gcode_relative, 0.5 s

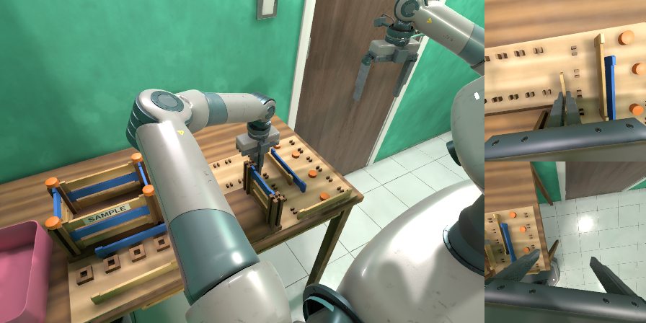R 507 -499 264, 0 0 -100, -37 -93 0, 128. L 596 -100 41, 0 0 -100, -9 -100 0, 6. Camera 61 303 713, 62 -40 -68, -54 -84 1

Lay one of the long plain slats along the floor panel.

T2 G91 G1 X-6.7 Y5.3 Z106.4 A0.0 B-0.1 C-3.0 S0.0
